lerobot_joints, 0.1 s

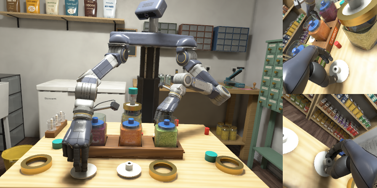R joints 24 65 -58 38 44 -51 9, 729 -266 848, 0 0 -100, 100 0 0, 19, tips 15 28 124, 24 62 125, 7 62 125, -10 40 66, -22 39 60. L joints 40 49 -83 107 42 -69 15, 449 24 879, 0 -1 -100, -71 70 -1, 43, tips 15 -18 124, 23 -76 126, 7 -76 125, -10 -40 66, -21 -39 60. Torso joints 569. Base. Camera 1277 -132 1187, -98 6 -19, 5 100 5
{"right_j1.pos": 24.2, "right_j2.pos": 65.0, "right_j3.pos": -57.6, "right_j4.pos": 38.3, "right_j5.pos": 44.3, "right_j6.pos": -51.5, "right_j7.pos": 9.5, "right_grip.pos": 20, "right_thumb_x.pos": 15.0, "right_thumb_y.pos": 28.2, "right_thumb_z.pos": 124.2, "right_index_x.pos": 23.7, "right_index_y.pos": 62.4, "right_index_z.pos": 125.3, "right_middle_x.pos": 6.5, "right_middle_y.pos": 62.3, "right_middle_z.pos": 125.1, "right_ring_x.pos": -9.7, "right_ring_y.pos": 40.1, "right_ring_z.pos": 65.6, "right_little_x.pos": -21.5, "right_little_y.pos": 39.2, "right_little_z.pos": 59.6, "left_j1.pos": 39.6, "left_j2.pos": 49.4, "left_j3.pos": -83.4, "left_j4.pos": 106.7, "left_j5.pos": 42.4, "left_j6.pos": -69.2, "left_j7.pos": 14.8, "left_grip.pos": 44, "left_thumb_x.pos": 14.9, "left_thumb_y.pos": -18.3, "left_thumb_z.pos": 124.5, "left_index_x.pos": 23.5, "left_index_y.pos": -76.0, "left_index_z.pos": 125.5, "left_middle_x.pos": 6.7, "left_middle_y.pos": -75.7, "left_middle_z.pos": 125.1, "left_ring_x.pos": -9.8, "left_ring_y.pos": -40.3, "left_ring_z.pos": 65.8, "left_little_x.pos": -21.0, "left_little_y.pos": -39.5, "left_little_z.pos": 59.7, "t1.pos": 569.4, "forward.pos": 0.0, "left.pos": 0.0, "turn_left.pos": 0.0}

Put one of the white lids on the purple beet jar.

{"right_j1.pos": 24.2, "right_j2.pos": 65.0, "right_j3.pos": -57.6, "right_j4.pos": 38.4, "right_j5.pos": 44.3, "right_j6.pos": -51.5, "right_j7.pos": 9.5, "right_grip.pos": 2, "right_thumb_x.pos": 16.0, "right_thumb_y.pos": 42.4, "right_thumb_z.pos": 120.8, "right_index_x.pos": 23.0, "right_index_y.pos": 58.0, "right_index_z.pos": 123.3, "right_middle_x.pos": 5.6, "right_middle_y.pos": 55.8, "right_middle_z.pos": 122.6, "right_ring_x.pos": -9.7, "right_ring_y.pos": 40.1, "right_ring_z.pos": 62.6, "right_little_x.pos": -20.5, "right_little_y.pos": 39.2, "right_little_z.pos": 56.7, "left_j1.pos": 39.6, "left_j2.pos": 49.4, "left_j3.pos": -83.4, "left_j4.pos": 106.7, "left_j5.pos": 42.4, "left_j6.pos": -69.2, "left_j7.pos": 14.8, "left_grip.pos": 45, "left_thumb_x.pos": 15.0, "left_thumb_y.pos": -18.0, "left_thumb_z.pos": 124.5, "left_index_x.pos": 23.5, "left_index_y.pos": -76.0, "left_index_z.pos": 125.5, "left_middle_x.pos": 6.6, "left_middle_y.pos": -76.3, "left_middle_z.pos": 125.0, "left_ring_x.pos": -9.8, "left_ring_y.pos": -40.2, "left_ring_z.pos": 65.8, "left_little_x.pos": -20.7, "left_little_y.pos": -39.5, "left_little_z.pos": 59.8, "t1.pos": 569.4, "forward.pos": 0.0, "left.pos": 0.0, "turn_left.pos": 0.0}
